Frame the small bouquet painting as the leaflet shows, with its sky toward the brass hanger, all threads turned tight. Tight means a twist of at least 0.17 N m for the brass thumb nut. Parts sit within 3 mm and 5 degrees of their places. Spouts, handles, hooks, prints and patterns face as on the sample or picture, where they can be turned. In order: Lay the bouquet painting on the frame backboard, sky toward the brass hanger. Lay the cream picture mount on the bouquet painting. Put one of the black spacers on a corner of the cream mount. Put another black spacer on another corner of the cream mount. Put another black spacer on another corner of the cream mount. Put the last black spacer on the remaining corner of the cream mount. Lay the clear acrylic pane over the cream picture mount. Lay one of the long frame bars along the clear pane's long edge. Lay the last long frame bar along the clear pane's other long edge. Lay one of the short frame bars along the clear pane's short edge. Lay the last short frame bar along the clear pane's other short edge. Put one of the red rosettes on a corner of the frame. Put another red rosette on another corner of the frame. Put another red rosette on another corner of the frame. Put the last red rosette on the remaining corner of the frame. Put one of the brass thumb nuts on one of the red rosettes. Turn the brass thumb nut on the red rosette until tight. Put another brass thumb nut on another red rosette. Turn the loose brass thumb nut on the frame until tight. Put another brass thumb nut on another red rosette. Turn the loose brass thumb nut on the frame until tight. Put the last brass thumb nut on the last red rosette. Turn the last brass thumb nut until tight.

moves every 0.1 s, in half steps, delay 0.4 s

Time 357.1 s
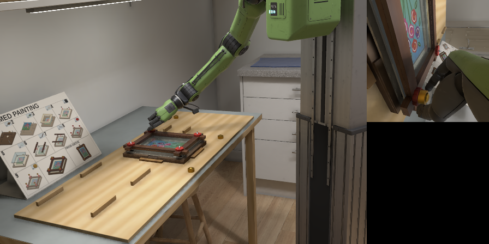C517 R455639692427562530462500407015t516526624i515568625m506543574r490540566e549556695

R494498498491528481500t501508498i501490497m500500498r500500498
R490498497483552474500t502514496i503484495m500500497r500500497
R490496497477574472500t502516495i503483494m500500497
R490494497476586476500t502517495m500500497r500500497
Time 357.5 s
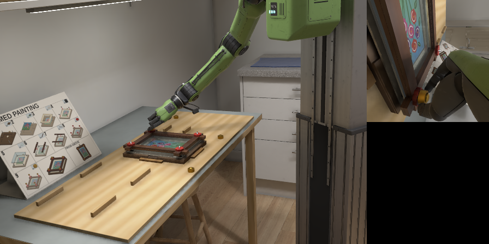C517 R455639693429564531460500408011t515528624i515565626m506543574r490540566e549555696

R490496497476594484500t502515496i502485496m500500497r500500497
R492496500476598490500t502516495i502484495m500500497
R493496502478600495500t503517495m500500497r500500497
R492496504480602498500m500500497
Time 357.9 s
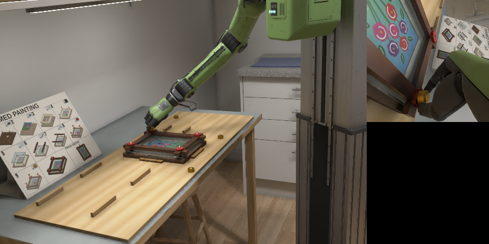C517 R455638692460580545425500434009t515529624i516563625m506543571r490540563e547554696

R494498505479602502500m500500497r500501497
R496498507481600507500
R498496508482600509500m500501497r500501498
R500496508486602510500
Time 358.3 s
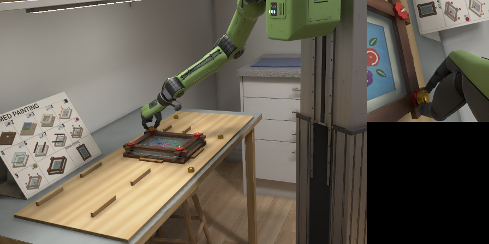C517 R454638692500590544400499501009t514530624i515563625m506544567r490540560e541561687

R500498506490602512500t504516495r499501498
R502498507495602511500
R503498505497600510500
R503498505500594508500
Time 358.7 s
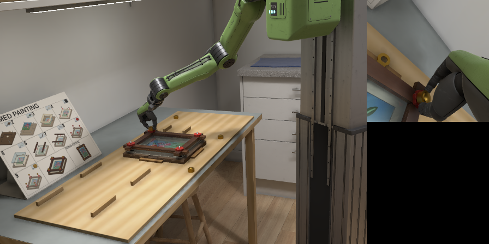C517 R454638693520596521428500569009t514530624i515563625m507544564r490541557e529566676

R503498503501586509500
R504498501501564509500
R502498501503530505500
R502498501
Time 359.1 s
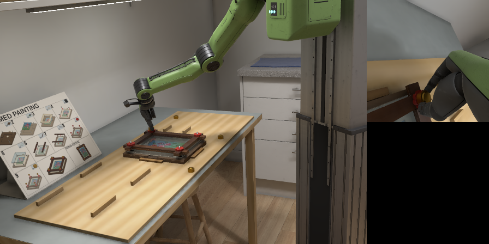C517 R454638693521598501494500600009t514530624i515563625m507545563r489542556e512562663

hold
hold
R498500499499474496500t501508498i501492498
R498500499498448493500t499500500i500499500
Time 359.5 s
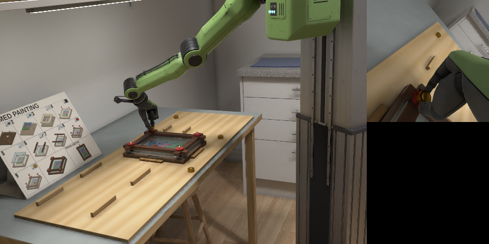C517 R454638693516599495532500595009t515530624i515563625m507545563r489542556e505557658

R498498499499426491500t500498500i500501500
R499500497500410492500t499497500i500502500
R499502496501402490500t499498500i500503500
R500502494504400489500
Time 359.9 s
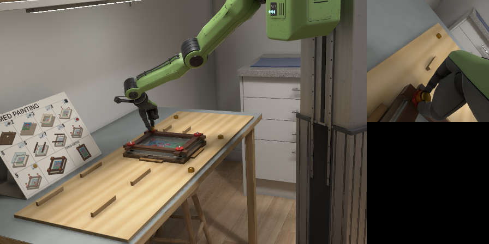C517 R454638693518598497519500598010t515530624i515564625m507545563r489542556e510561662

R498500493508400488500t500499500m500500502r500499502
R500502492512400489500i500501500m500499506r500499505
R502504492516400490500m500498507r500500506
R504504493517400493500t500499500m500499507r501499506
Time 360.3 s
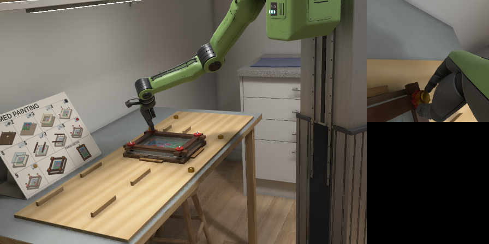C517 R454638693523597512454500589014t515527624i515567626m507545563r489542556e527566674

R506502494520400496500m500500505r501499505
R508504494521400500500m500501504r500499504
R509504499522402505500m500500502
R510504501522404509500m500500502
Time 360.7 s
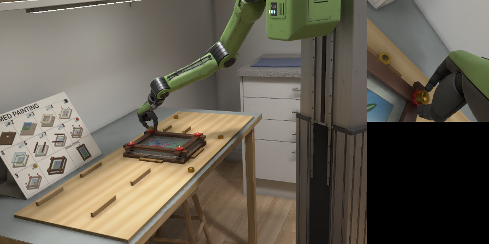C517 R454638693513592536406500533015t515526624i515568626m507543569r489542561e539563685

R510506503523406513500r500500501
R511506504523410520500
R511506504525418529500
R510504503522428536500
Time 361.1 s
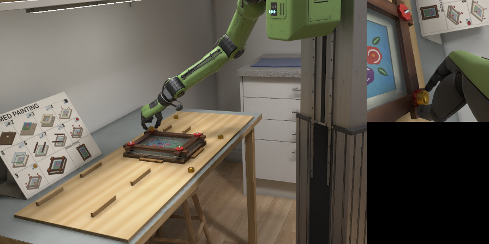C517 R454638692479585549408500460016t515525624i515568626m507543573r490540565e546555695

R508500500514456528500
hold
hold
hold
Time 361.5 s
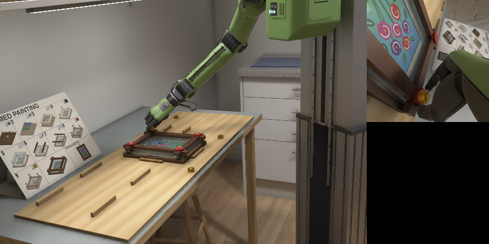C517 R455639693437569536451500413016t515525624i515568626m507543574r490540566e549555696

Rt500502501i500495500
Rt500504501i500494500
Rt500505500i500494500
R500500500498502499500t500506500i500498500
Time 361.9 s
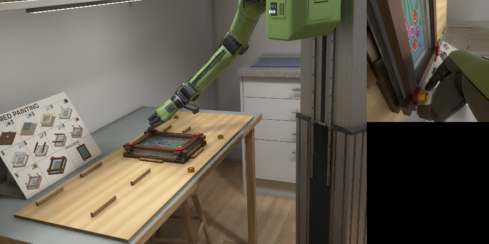C517 R455639692427562530462500407016t515525624i515568626m507543574r490540566e549556695

R498498499496508492500t500502499i500497499
R496498499493516487500t501509498i502489497m500500499r500500499
R494498498491528482500t502516495i503482494m500500497r500500497
R492496498488540477500t503521493i504477492
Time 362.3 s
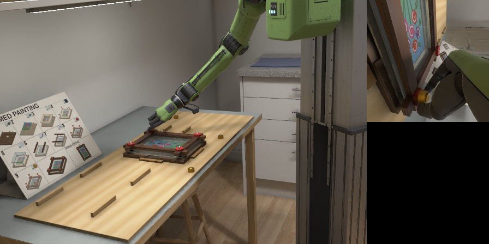C517 R455639692427562530462500408011t515528625i515565626m507543574r490540566e549556695

R494496498486548479500t502521493m500500497r500500497
R494498498484552483500i503479492m500500497r500500497
R494498498486554485500m500500497
R494498498487558489500m500500497r500500497
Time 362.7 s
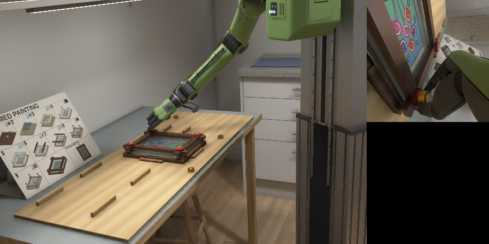C517 R455639692440571537448500415008t515530624i515563626m507543573r490541564e548553697

R494498500486560491500
R494498500485560493500m500500497r500501497
R496498501487560496500
R496498501489556496500m500500497r500501497
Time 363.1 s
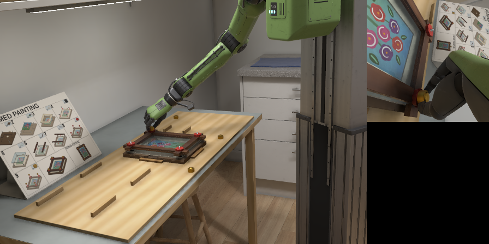C517 R455638692466582547419500442008t515530624i515563626m507543569r490541561e547555696

R497498501492536498500
Rm500501498r500501498
R502498501500502500500
hold
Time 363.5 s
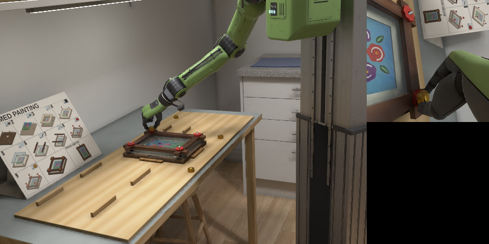C517 R454638692491588547402500483008t515530624i515563626m507543566r490541558e543559691

R502500501500502500500t503520493m500501499r500501500
R500500500498510499500
R500500500496518499500
R500500500496522501500
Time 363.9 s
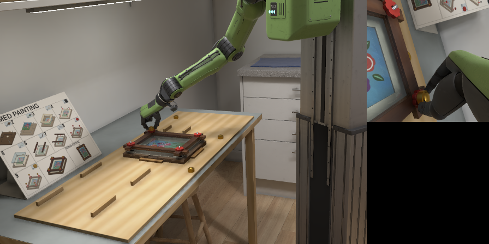C517 R454638692497589546400500494009t515530624i515563626m507544564r490542556e543560690

R500498500496522501500
R500498500496524501500
R500500500496524501500
R500498500496524501500
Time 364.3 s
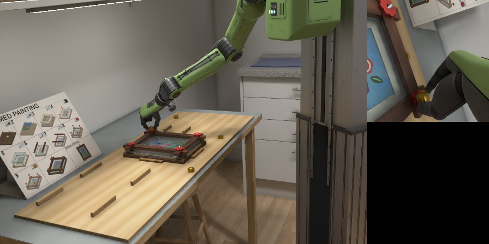C517 R454638692501590544400500503009t515530624i515563625m507545563r490543556e541561688

R500498500496522501500
R500500500497514501500
hold
hold
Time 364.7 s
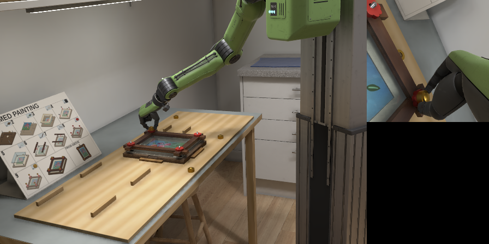C517 R454638692508591540402500520009t515530624i515563626m507545563r490543556e539563686

R500500500497510501500
R500498500496520501500
R500498500496522501500
R500500500496522501500
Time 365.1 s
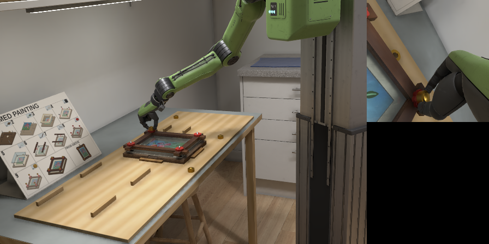C517 R454638693511592538404500528009t515530624i515563625m507545563r490543556e538563685

R500498500495524503500
R499498502495524503500
R499498502497524503500
R500498500497522501500
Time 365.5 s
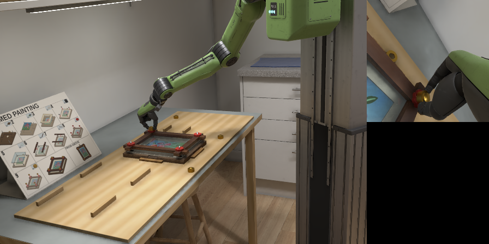C517 R454638693515593533408500540009t515530624i515563625m507545563r490543556e536564682

R500500500497514501500
hold
hold
R502498501500510500500
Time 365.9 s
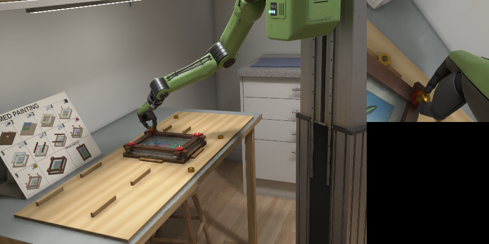C517 R454638693518594528417500556009t515530624i515562625m507545563r490543556e533565680

R502498501497520501500
R500498500497524503500
R500498500497524503500
R500498500497524503500
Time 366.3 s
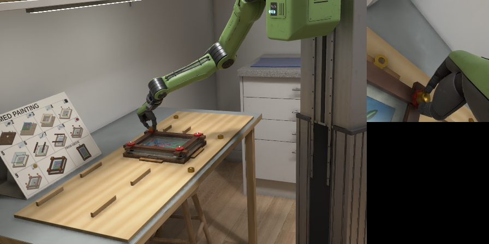C517 R454638693519595526420500560009t514530624i515562625m507545563r490543556e533565679

R500498500497524503500
R500498500497522503500
R500498500497522501500
hold
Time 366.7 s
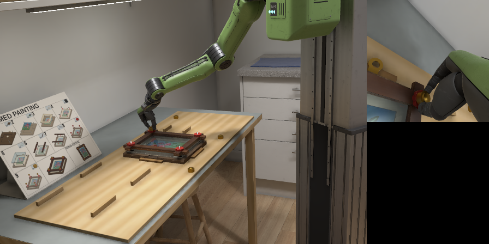C517 R454638693521596520431500573009t514530624i515562625m507545563r490543556e530565676

R501498498500506500500
Rt506521493i503480493
hold
hold
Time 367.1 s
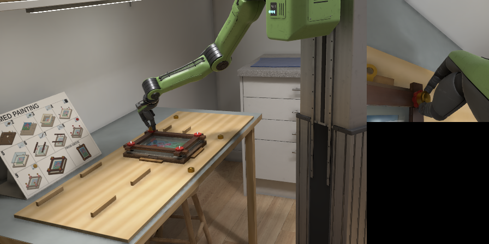C517 R454638693522596515444500583009t513529624i515562625m507545563r490543556e527566674

R501500498499510502500
R500500500499520504500
R500498500499524504500
R500498500499524502500
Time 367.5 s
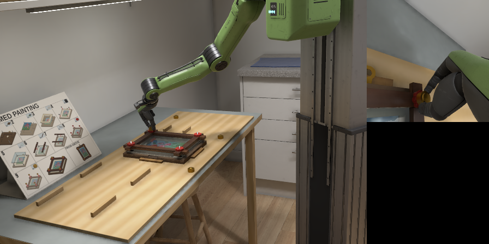C517 R454638693523596515444500583010t514529624i515562625m507545563r490543556e527566674

R500500500499524502500
R501498498499524502500
R501498498499524502500
R500500500499522502500
